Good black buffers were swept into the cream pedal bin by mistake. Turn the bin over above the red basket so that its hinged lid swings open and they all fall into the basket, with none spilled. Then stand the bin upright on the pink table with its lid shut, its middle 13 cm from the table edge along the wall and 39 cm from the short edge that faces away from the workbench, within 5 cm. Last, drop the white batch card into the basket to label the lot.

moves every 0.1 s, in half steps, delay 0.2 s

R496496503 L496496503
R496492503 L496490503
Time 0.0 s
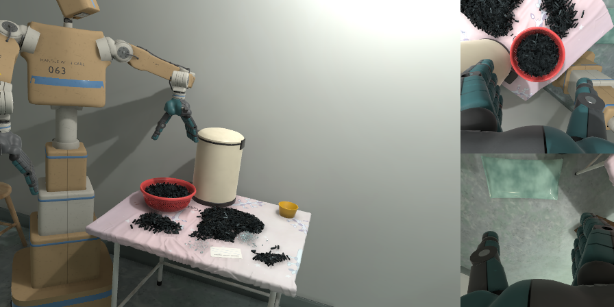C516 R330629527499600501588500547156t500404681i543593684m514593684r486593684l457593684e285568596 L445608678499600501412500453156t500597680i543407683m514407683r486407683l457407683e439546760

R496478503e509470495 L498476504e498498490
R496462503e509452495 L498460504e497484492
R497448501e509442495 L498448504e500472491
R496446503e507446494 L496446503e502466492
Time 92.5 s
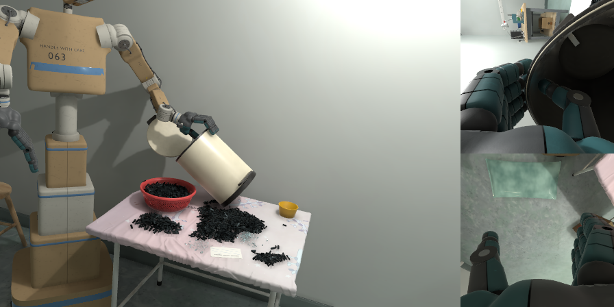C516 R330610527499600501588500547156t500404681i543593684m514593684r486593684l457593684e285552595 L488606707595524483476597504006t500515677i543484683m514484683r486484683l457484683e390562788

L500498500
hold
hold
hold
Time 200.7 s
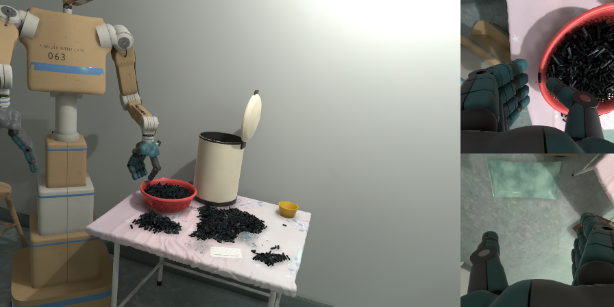C516 R330610527499600501588500547156t500404681i543593684m514593684r486593684l457593684e285552595 L411667691500600501593500464035t500532680i543471683m514471683r486471683l457471683e369587760

L503516499505500513500t500499500i500502500m500502500r500502500l500502500
L500514500503500512500t500499500i500501500m500501500r500501500l500501500
L500510500
L497506501501500503500
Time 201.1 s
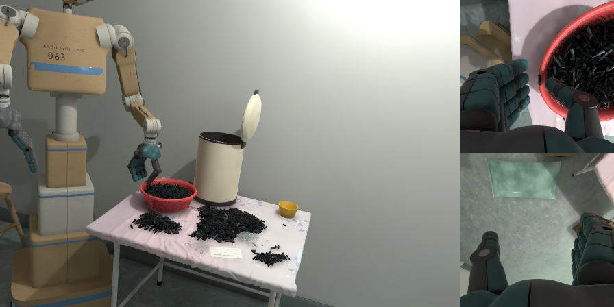C516 R330610527499600501588500547156t500404681i543593684m514593684r486593684l457593684e285552595 L411670691493600503593507464033t500531680i543472683m514472683r486472683l457472683e374587758

L496502500
L497500501
hold
hold
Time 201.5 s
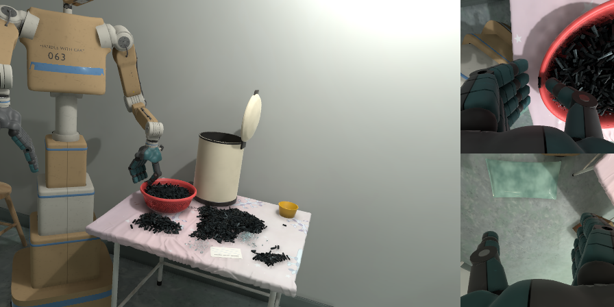C516 R330610527499600501588500547156t500404681i543593684m514593684r486593684l457593684e285552595 L411672691490599504593511464032t500531680i543473683m514473683r486473683l457473683e376587757

hold
hold
L497498501
hold
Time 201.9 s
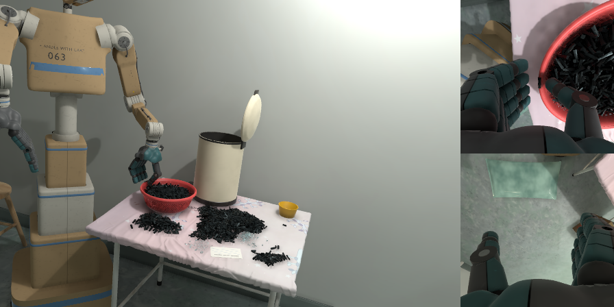C516 R330610527499600501588500547156t500404681i543593684m514593684r486593684l457593684e285552595 L412672691490599504593511464032t500530680i543473683m514473683r486473683l457473683e376587757

hold
hold
hold
hold
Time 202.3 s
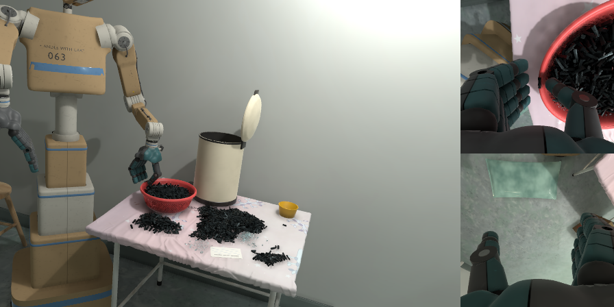C516 R330610527499600501588500547156t500404681i543593684m514593684r486593684l457593684e285552595 L412672691490599504593511464032t500530680i543473683m514473683r486473683l457473683e376587757

L503498499497500492500t500497500i500502500m500502500r500502500l500502500
L505500498495500487500t500498500i500501500m500501500r500501500l500501500
L503498499t500495499i500502500m500502500r500502500l500502500
Lt500496500i500504500m500504500r500504500l500504500
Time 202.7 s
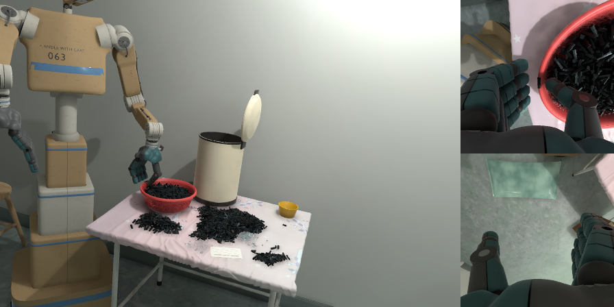C516 R330610527499600501588500547156t500404681i543593684m514593684r486593684l457593684e285552595 L412673691492600503593509464031t500530680i543473683m514473683r486473683l457473683e375587757

Lt500495500
Li500504500m500504500r500504500l500504500
Lt500496500i500504500m500504500r500504500l500504500
Lt500496500i500504500m500504500r500504500l500504500
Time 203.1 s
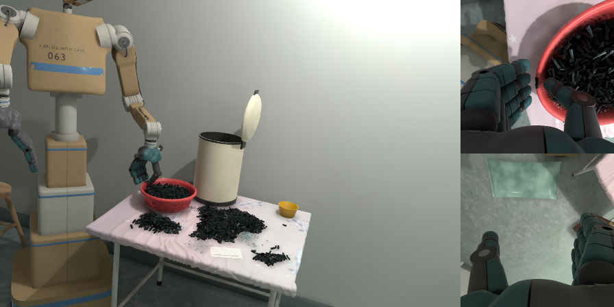C516 R330610527499600501588500547156t500404681i543593684m514593684r486593684l457593684e285552595 L413673691495600502593505464024t500526680i543477683m514477683r486477683l457477683e373588757

Lt500496500i500504500m500504500r500504500l500504500
Lt500496500i500504500m500504500r500504500l500504500
Lt500496500i500504500m500504500r500504500l500504500
Lt500496500i500504500m500504500r500504500l500504500
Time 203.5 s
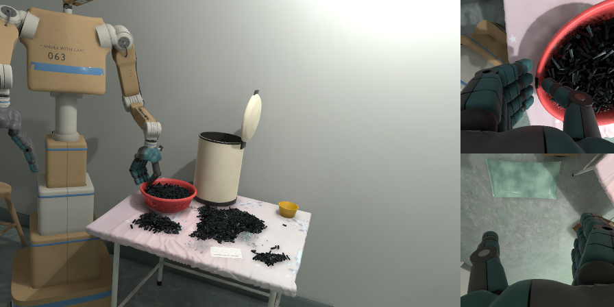C516 R330610527499600501588500547156t500404681i543593684m514593684r486593684l457593684e285552595 L413673691495600502593505464015t500522680i543481683m514481683r486481683l457481683e373588757

Lt500495500i500504500m500504500r500504500l500504500
Lt500495500i500504500m500504500r500504500l500504500
Lt500495500i500504500m500504500r500504500l500504500
Lt500498500i500504500m500504500r500504500l500504500
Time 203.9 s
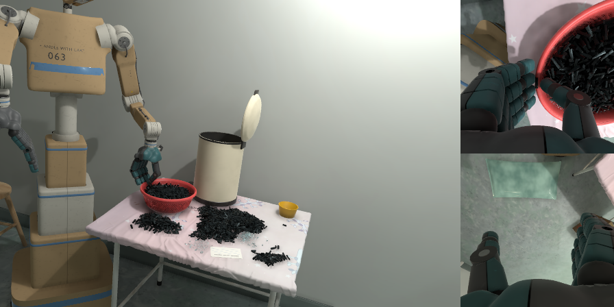C516 R330610527499600501588500547156t500404681i543593684m514593684r486593684l457593684e285552595 L413673691496600502593505464008t500519680i543486683m514486683r486486683l457486683e373588757

Lt500500499i500505500m500499500r500499500l500505500
Lt500500499i500505500m500499500r500499500l500505500
Li500505500l500505500
hold
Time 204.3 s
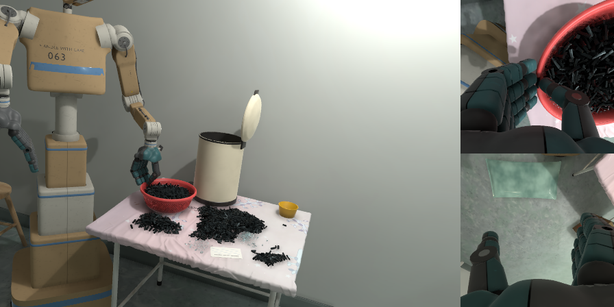C516 R330610527499600501588500547156t500404681i543593684m514593684r486593684l457593684e285552595 L413673691496600502593505464004t500518681i543488684m514488684r486488684l457489684e373587757

Li500506500l500506500
Lt500499500
hold
Li500506500l500506500
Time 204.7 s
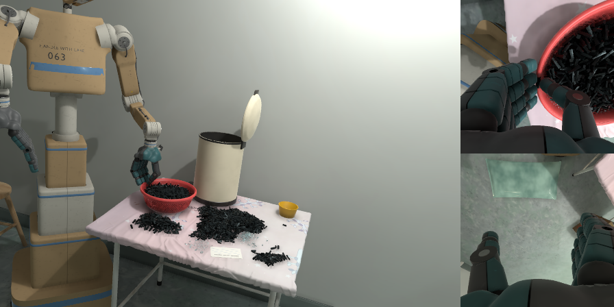C516 R330610527499600501588500547156t500404681i543593684m514593684r486593684l457593684e285552595 L413673691495600502593505464004t500519681i543489684m514489684r486489684l457489684e373588757

Lt500497499i500502499m500502499r500502499l500502499
Lt500494498i500503499m500503499r500503499l500503499
Lt500492497i500504498m500504498r500504498l500504498
Lt500492497i500504498m500504498r500504498l500504498
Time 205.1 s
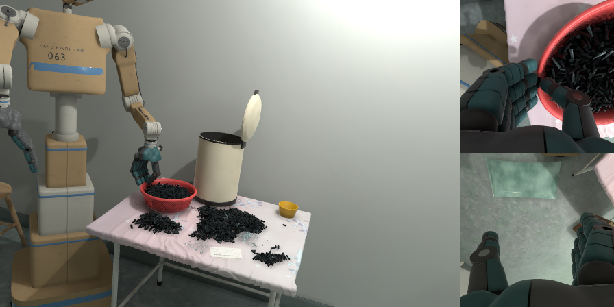C516 R330610527499600501588500547156t500404681i543593684m514593684r486593684l457593684e285552595 L413672691495600502593505464004t500519681i543489684m514489684r486489684l457489684e373588757

hold
Lt500495498i500503499m500503499r500503499l500503499
hold
hold
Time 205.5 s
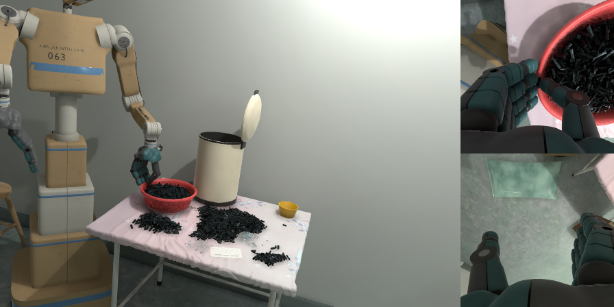C516 R330610527499600501588500547156t500404681i543593684m514593684r486593684l457593684e285552595 L413673691495600502593505464002t500518680i543490684m514490684r486490684l457490684e373588757

hold
hold
hold
hold
hold
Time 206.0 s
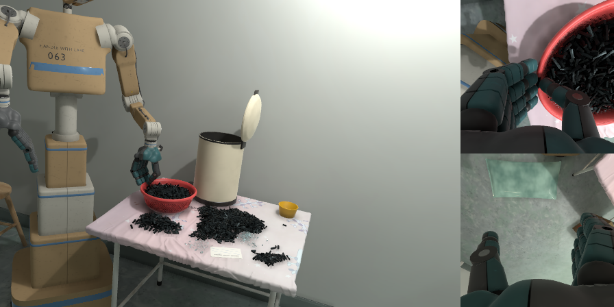C516 R330610527499600501588500547156t500404681i543593684m514593684r486593684l457593684e285552595 L413673691495600502593505464002t500518680i543490684m514490684r486490684l457490684e373588757

hold
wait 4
L500496500
L503492499
L507488499
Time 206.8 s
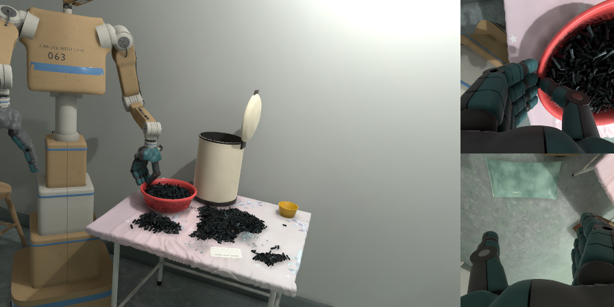C516 R330610527499600501588500547156t500404681i543593684m514593684r486593684l457593684e285552595 L413673691495600502593505464002t500518680i543490684m514490684r486490684l457490684e373588757

L511482496t500496499
L521480492t500497499
L529480489t500497499
L537480486
